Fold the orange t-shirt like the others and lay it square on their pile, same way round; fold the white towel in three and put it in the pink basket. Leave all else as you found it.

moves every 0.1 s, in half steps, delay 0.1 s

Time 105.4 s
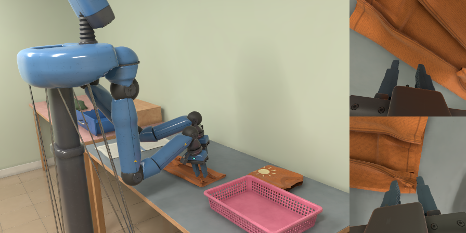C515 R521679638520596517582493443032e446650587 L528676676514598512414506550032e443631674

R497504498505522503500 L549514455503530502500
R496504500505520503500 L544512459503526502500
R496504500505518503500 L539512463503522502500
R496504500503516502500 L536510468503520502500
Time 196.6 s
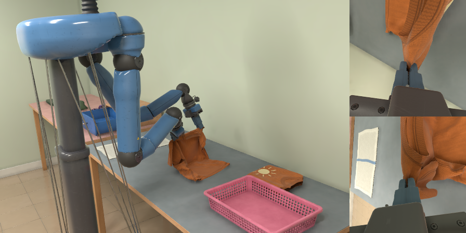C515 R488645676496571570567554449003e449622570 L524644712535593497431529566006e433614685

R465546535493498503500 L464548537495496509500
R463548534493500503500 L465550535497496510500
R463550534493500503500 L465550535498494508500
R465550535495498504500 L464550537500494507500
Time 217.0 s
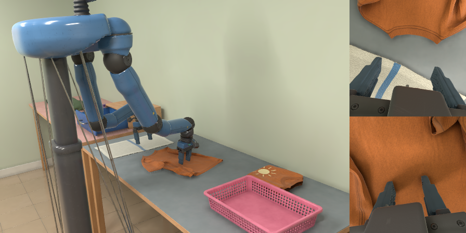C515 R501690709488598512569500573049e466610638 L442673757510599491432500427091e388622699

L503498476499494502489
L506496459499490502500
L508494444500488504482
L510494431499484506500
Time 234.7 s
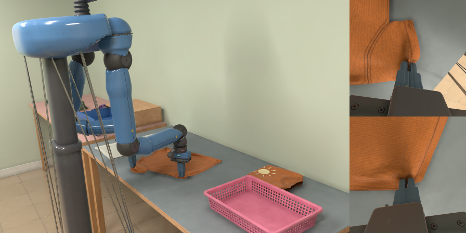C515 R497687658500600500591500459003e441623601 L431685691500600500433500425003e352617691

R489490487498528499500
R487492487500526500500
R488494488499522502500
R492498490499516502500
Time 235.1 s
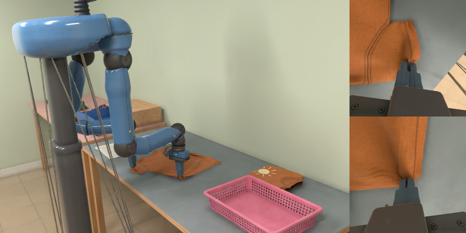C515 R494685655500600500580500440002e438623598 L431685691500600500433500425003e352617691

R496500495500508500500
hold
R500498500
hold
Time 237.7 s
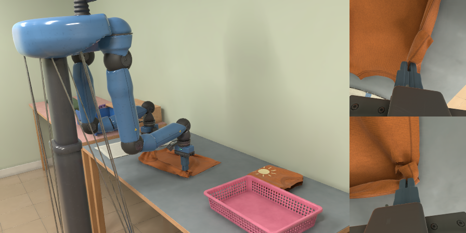C515 R503681663500600500573500432002e447622607 L458669718500600499431499428003e385623692

R512508512 L536518536
R512508512501502498500 L535524535
R512508512 L531528533
R510510511500502500500 L532530531500502500500
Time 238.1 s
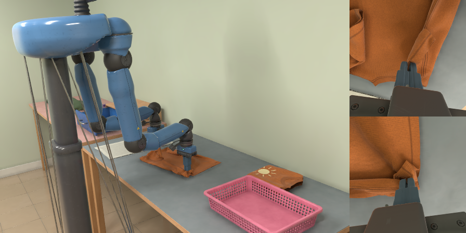C515 R505683666500600500572500431002e450622609 L465674726500600499430500428003e393622696

R509510508 L530532528
R509510508500502500500 L525532525
R507508507 L521528520
R506508506500502500500 L517526518
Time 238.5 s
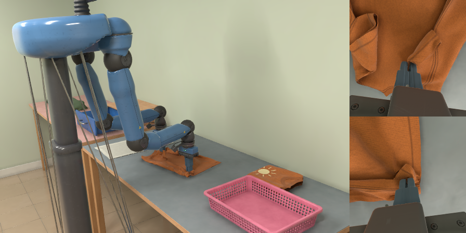C515 R507685668500600500571500430002e451621611 L471680731500600499430499429003e398621698

R504506505 L512522515503502499500
R502506504 L510520511
L507514507
R502502501500502500500 L506510506
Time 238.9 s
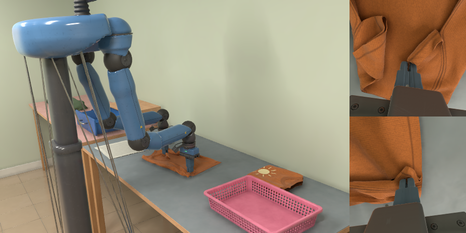C515 R508687669500600500571500429002e453621612 L474686735500600500429500430003e403620701

L503506502
hold
R500500500
hold
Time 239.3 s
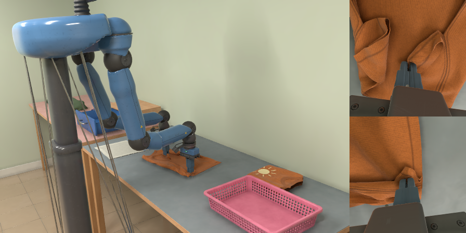C515 R509687669500600500570500429002e453621613 L475687735500600500429500430003e403619701

hold
hold
hold
L497500501
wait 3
R505496503
R512494507 L501500498
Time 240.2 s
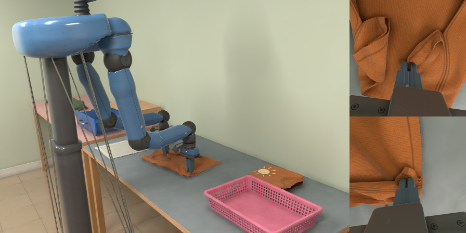C515 R509687669500600500570500429002e453621613 L475687735500600500429500430003e403620701

R516496512 L501502498498500499500
R517500515
R517504515
R513508510
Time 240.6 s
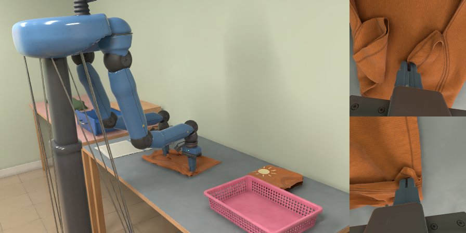C515 R512687671500600500570500429002e456620615 L475687735500600499429500430003e403620701

R507506504501500498500 L500500500
R502502501
L500500500
hold
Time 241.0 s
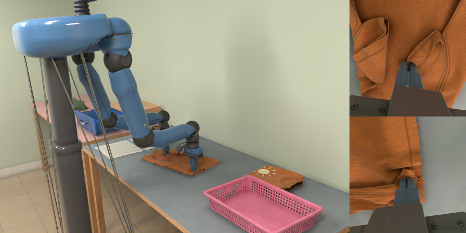C515 R514688673500600500570500429002e457619617 L475688735500600499429500430003e403620701

hold
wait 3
R500500500500500500510 L500500500500500500505
R500500500500498500512 L500502500500500500510
hold
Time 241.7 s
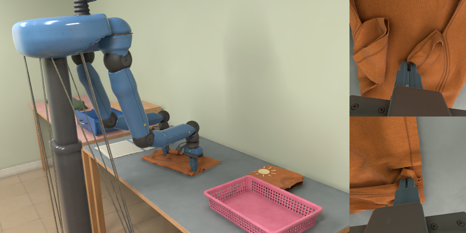C515 R513688673500600500571500429002e457619617 L475688735500600499429500430003e403619701

R500500500499500502519 L500500500502500501517
hold
R500500500500500500503 L498500499500500500503
hold
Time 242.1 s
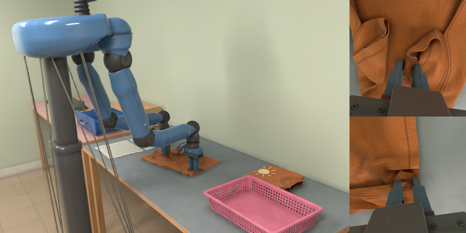C515 R514688673500600500571500430024e457619617 L475688735500600500429500430023e403619701

R500498500 L500498500
R500494500 L502494501
R500492500 L502490501500500500503
R502486501501500498500 L502484501
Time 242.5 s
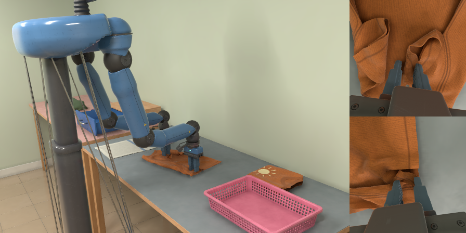C515 R514687673500600500571500430024e457619617 L475687735500600500429500430026e403619701

R502476504505500496503 L503478502
R506470506506500494500 L503472502
R507468507506500494500 L505468503
R513470513506500494500 L507470504
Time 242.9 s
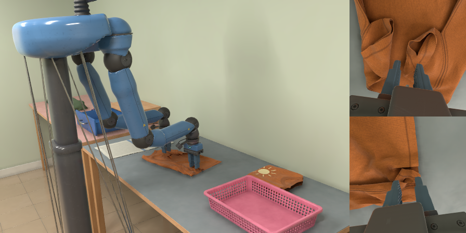C515 R515682674503600503571500430027e456620616 L476682736500600500429500430026e404619701

R520474521506500494500 L510474506
R535478535506500494500 L518478509
R548482548507500493500 L523482512
R560484560508500491500 L527486514
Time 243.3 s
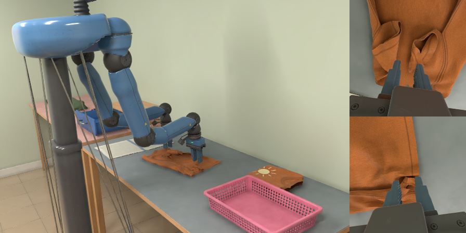C515 R520677680508599508571500430027e458619618 L479676737500600500429500430026e406619702

R564486567508500491500 L527488517
R562492564507500493500 L526492516
R556498558506500494500 L525496513
R552504553506500494500 L525502513
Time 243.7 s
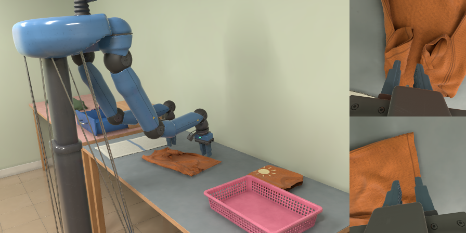C515 R535675695514598513571500430027e471612631 L485674741500600500429500430026e413616706

R550508552506500494500 L522506514
R549512551506500494500 L522510514
R546514547506500494500 L520512513
R527510528 L514506508
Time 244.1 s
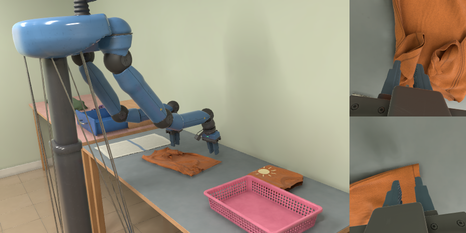C515 R546677706518597517571500430027e481602641 L490677744500600500429500430026e419613709

R509504508
R498500499 L498498499
hold
R498498499
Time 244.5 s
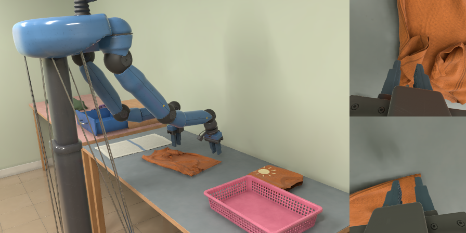C515 R547678707518597518571500430027e482601642 L491677744500600500429500430026e419613709

hold
R502506501 L500508500
R502518501 L497518501
R502528501 L494524499
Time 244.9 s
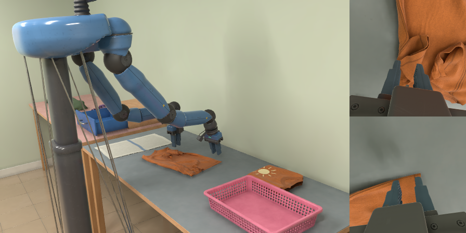C515 R548680708518597518571500430027e483600643 L490679744500600500429500430026e419613709

R502534501 L491530499
R502534501503502499500 L491532499
R502530501 L494528499
R501520498 L496518500
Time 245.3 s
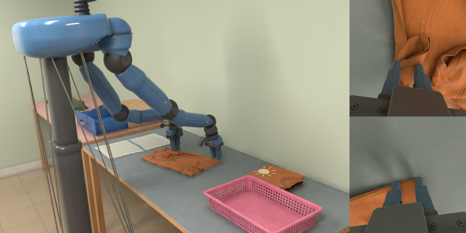C515 R548687708518597519570500429027e486595646 L489685744500600500429500430026e418613709

R500508500 L497508501
R500502500
hold
hold
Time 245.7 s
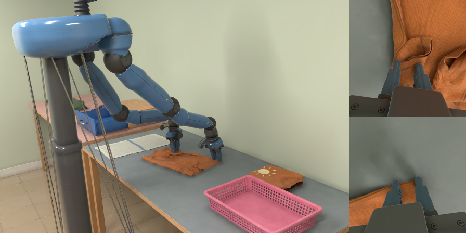C515 R548688708519596519570500429027e487594647 L489686744500600500429500430026e418613709

hold
L500500500
R500502500 L500502500
R500504500 L500504500
R502504501
R502504501
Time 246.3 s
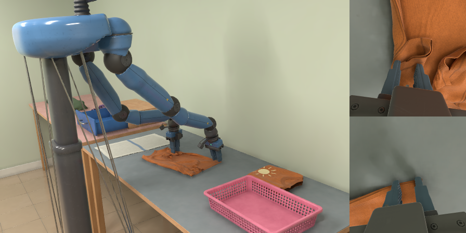C515 R548689708518596519570500429027e488593648 L489687744500600500429500430026e418613709

R502504501 L500502500
L500506500
R498504499 L500506500
L501506498
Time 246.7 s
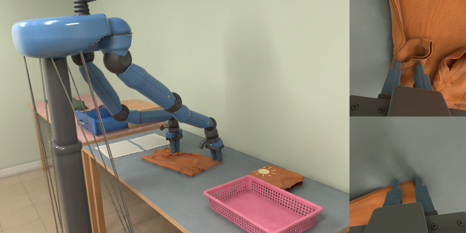C515 R549689708519596519570500429027e490589650 L488688744500600500429500430026e419613709

L501506498
R498506499 L500506500
L502506501
R498506499499500502496 L500506500501500503494
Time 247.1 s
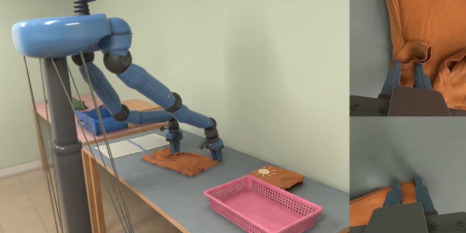C515 R549689708519596519570500429027e491589650 L488689744500600500429500430026e419613709

R497506501 L498506499
R496506502500500500490 L498506499500500500490
R495506501500500500496 L497504498500500500490
R495506501500500500497 L497506498
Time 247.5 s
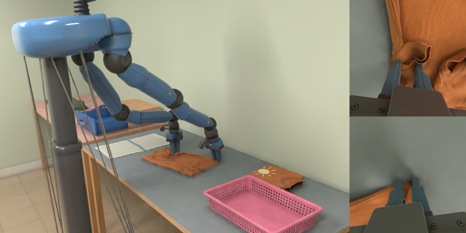C515 R548689709519596519570500429017e492586652 L488689744500600500429500429017e419613709

L497506498500500500497
R495506501499500502493 L497506498500500500493
L497506498
R495506501499500502495 L495506497499500502495
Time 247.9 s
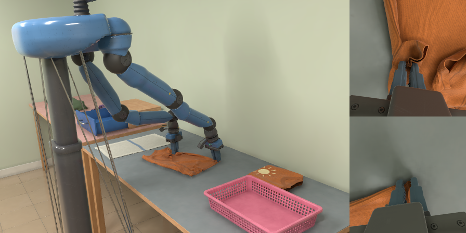C515 R548689709519596518570500429010e492586653 L488689743500600501429501429010e418613709

R492506505500500500495 L494508494499500502495
R492506505 L494508494
hold
hold
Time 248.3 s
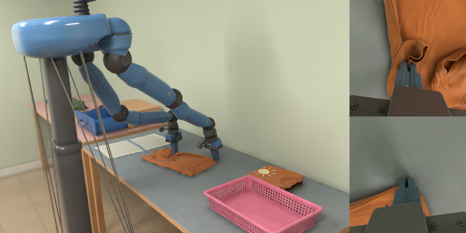C515 R547689710519596518570500429004e491586653 L488689743500600501429501429004e418613708

hold
hold
R497500498499500502500e482534480 L495502497
R494494494 L493496496
R492486490498500503500 L493490493
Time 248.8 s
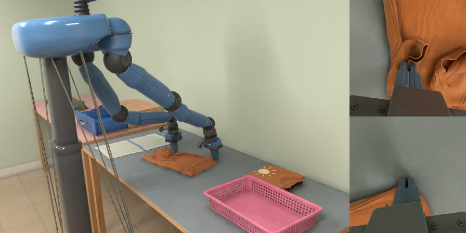C515 R547689710518597518570500429004e490588652 L487689743500600500429500429004e417614708

R488478488 L491486492
R484472483498500503500 L489480491
R479472480497500505500 L486478489
R479472478495500504500 L485478486
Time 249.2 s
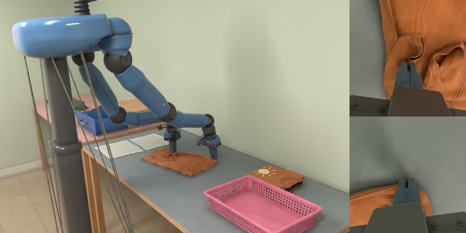C515 R543683706515598516570501429004e481601643 L485685740500600500429500429004e414616706

R477476476495500504500 L485478486
R475480475495500504500 L483480485
R475484473495500504500 L482482484
R471490471497500505500 L480486483
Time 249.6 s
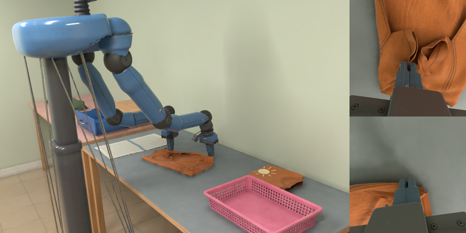C515 R538679701513598512570500429004e476607637 L481681737499600500429500429004e409618703

R471496471497500505500 L482488484
R473502472495500504500 L480492483
R475504473495500504500 L482496484498500499500
R473510474495500504500 L483500485
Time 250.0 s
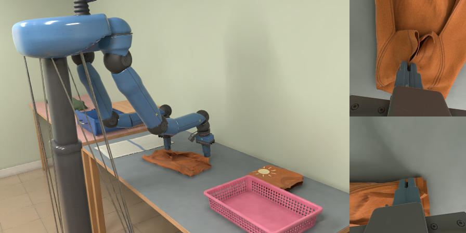C515 R532679695509599510570500429004e471611632 L477679734500600500429500429004e404619701

R475518475495500504500 L483502485
R478522479497500505500 L485506486499500502500
R479522480497500505500 L487508487
R484520483496500502500 L490508489
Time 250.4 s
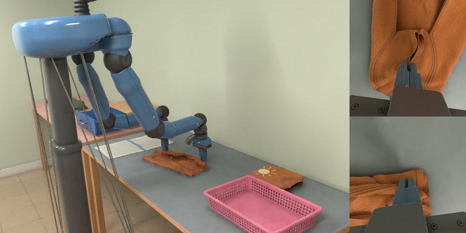C515 R527683690506600507570501429004e468613629 L474680731499600499429499429004e401620699

R489518487496500502500 L493508493
R491514492 L495506497
R496510495499500502500 L495504497
R497506498
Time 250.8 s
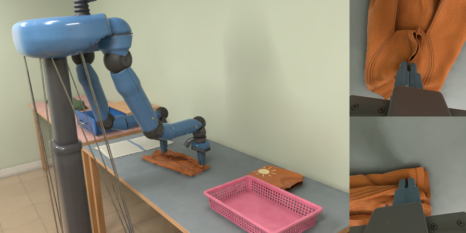C515 R525686688504600505570501429004e468614628 L472681729499600499429499429004e399621698

hold
L500500500
hold
hold
L500500500
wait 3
R503496502501500498500
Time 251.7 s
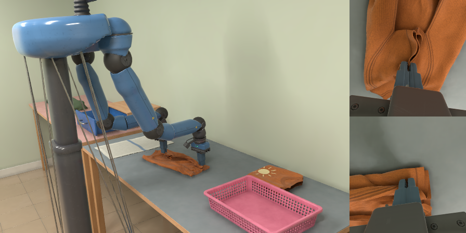C515 R525686688504600505570501429004e468614628 L472682729499600499429499429004e399621698

R507492507505500496500 L502500501
R513488510507498493500 L502498501
R513486513508498491500
R517482518510500487500 L502498501501500498500
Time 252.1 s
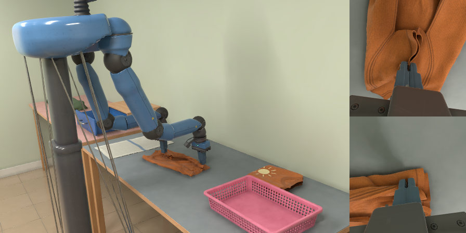C515 R527685689508599509571500429004e467614628 L472681730499600499429499429004e400621698

R522480521513500487500
R525478525516500486500 L501498498
R527480526517500484500
R527482528518500483500 L498498499
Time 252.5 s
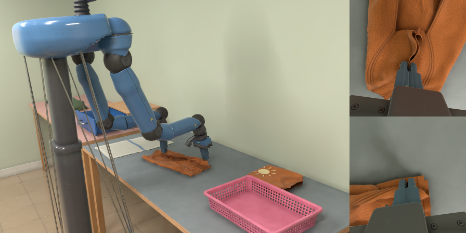C515 R533680695520596520571500429004e466615626 L473681729500600500429500429004e399621698

R528484527519500481500
R519484519519500481500 L497500498
R507482507520500479500 L496500495
R494482494521500478500 L494500494
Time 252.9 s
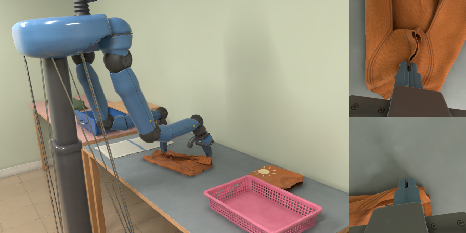C515 R537676699533588533571500429003e462617622 L472681729500600500429500429004e399621698

R487482487524500477500 L493500493
R483486482524500477500 L489500491
R481490481522500479500 L489500491
R481496481519500481500 L491502492
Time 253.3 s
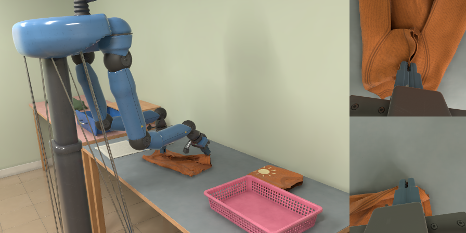C515 R534673696545576546571500429003e453621614 L471681728500600500429500429004e397621697

R481502481515500483500 L493504493
R481506481513500487500 L493504493
R483510482511500490500 L493504493
R484512483510500492500 L493504493
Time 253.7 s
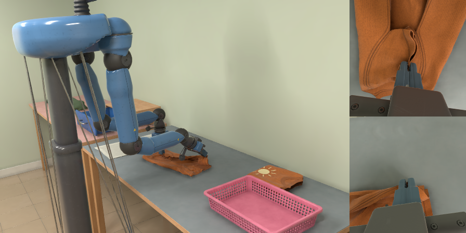C515 R529674692554564554571500429003e443623603 L469682726500600500429500429004e395622696

R487512487507500493500 L493504496
R489512491506500494500 L495502497
R493508493505500496500 L497502498
R496504495
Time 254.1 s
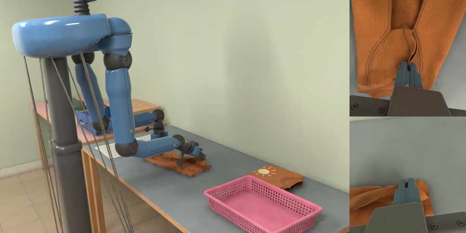C515 R527677689557559557571500429003e440623600 L468683725500600500429500429004e393622695

hold
R500500500
hold
R500500500500500500512
R497502498 L498504499
R495504497500500500527 L497508498
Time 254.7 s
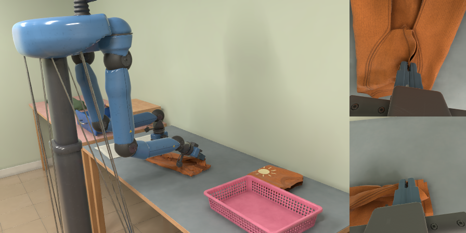C515 R527677689557559557571500429010e440623599 L467683725500600500429500429004e393622695

R493504496 L497508498
R493504496498500499512 L497506498500500500508
R496502495 L499504497
R498502496500500500507 L501504498501500498520
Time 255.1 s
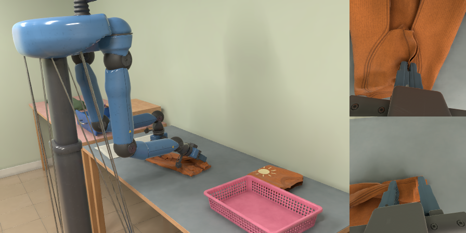C515 R525678688557559557571500429037e439623599 L467685725500600500429500429004e393622695

R498502496
R496500495 L499500502500500500523
R493498493496500502500 L499496502
R490496489494500506500 L500494500500500500503
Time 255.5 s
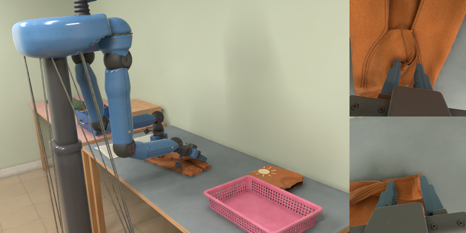C515 R524678687557560556571500429044e438623598 L467685725500600500429500429027e393622695

R488490485494500506500 L501492498
R484488481493500507500 L500486500
R482482475487500513500 L500476500
R482476472481500519496 L501468498
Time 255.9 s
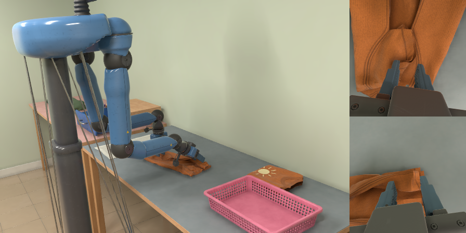C515 R521675683552567552571500429044e436622595 L467682725500600500429500429030e393622695

R483470471478500521500 L505458499
R486468470476500523493 L508452498
R491468476476500523500 L509454496504502498500
R494472482476500523497 L512458496509504494500
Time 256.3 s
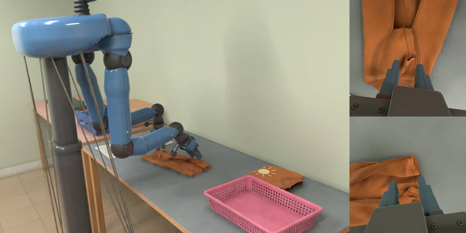C515 R518669677540583539571500430037e438623597 L469672724502600501429502430030e393622695

R499476486476502523500 L516458496510504492500
R501480487479502522500 L520460498510504492500
R502488492487500513500 L514476499506504494500
R501496498
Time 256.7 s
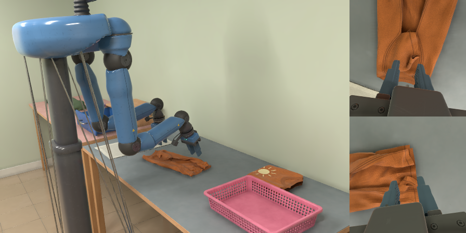C515 R518665674527592527571500429034e444622604 L472664724507599508427510432030e394622695

hold
hold
R492500516496500502497 L489502514499498502497
R484502535494500506490 L481504531496498502500
